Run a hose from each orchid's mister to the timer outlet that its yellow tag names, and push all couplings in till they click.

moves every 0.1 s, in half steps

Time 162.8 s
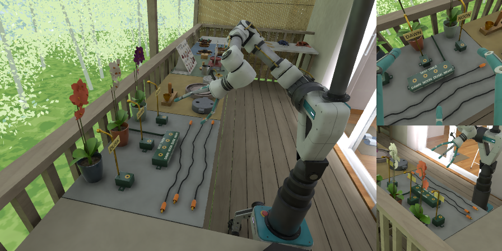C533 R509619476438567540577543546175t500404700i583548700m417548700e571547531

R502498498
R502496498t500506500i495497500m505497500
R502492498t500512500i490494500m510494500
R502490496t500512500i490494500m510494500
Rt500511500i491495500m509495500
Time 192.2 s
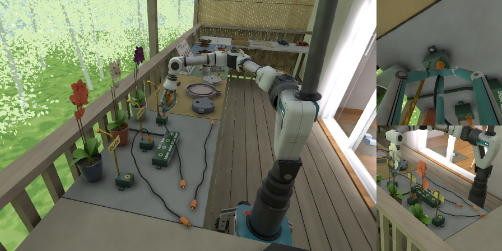C533 R469669551478597488539498408002t500494700i505504697m493507700e573588569

R502512500
R502518498
R504522498
R506526499
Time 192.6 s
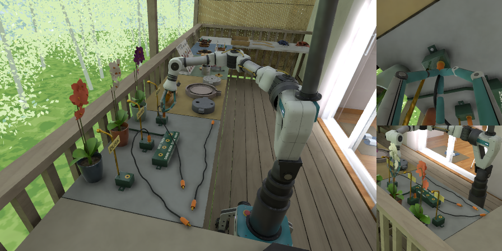C533 R469670551478597488539498408002t500494700i506504697m493508700e573589569

R506528501
R506532503
R506530501
R508534499
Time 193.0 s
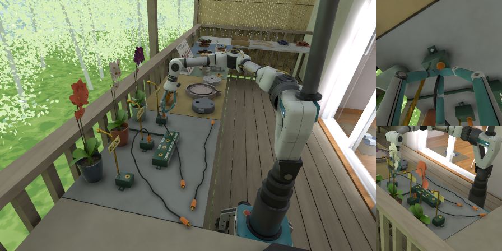C533 R469671551477597488539498408002t500494699i506504697m493508699e573589569

hold
R506532499
R506522499
R506512499
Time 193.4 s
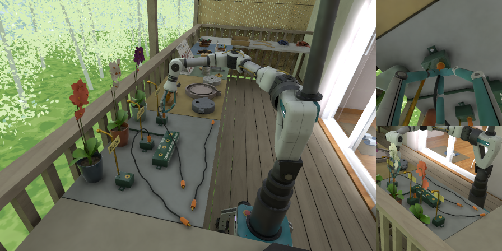C533 R469671551477597488539498408003t500494699i506504697m493508699e573590569

R504502500
R504494498
R506492497498500502500
R506492497497500508500
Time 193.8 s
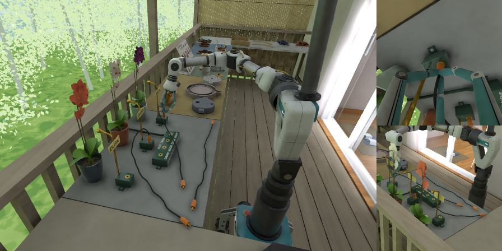C533 R469670551477597488539497408002t500494700i506504697m493508700e573589569

R506492499495500509500
hold
R504494498i497498498m512490495
R504494496500500502500t500510496i495497498m513489495
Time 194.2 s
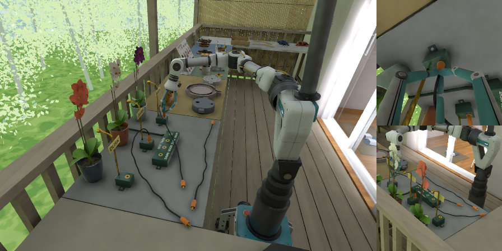C533 R469670551475596486539497408002t500494700i505503697m493507700e576590570

Rt500512496i494496498m515488494
Rt500513495i493496497m516488493
R502494498t500514494i492495496m518487492
Rt500513495i493496497m516488493
Rt500503497i501500500m507493496
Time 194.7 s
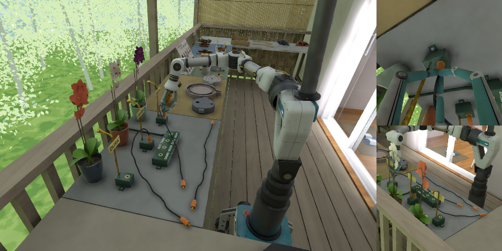C533 R469670551474596486539497408001t500494700i504502697m493507700e577590570

Rt500490499i511506502m494501498
Rt500483499i516509503m487505499
Rt500483501i514509503m486505500
Rt500492500m488505500
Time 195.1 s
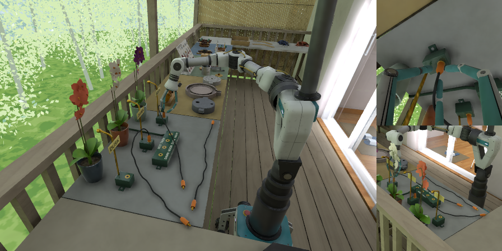C533 R469669551474595486539497408030t500478699i519510699m483511699e577590570

Rt500499500i502501500m492503500
hold
hold
R506492497m498500501
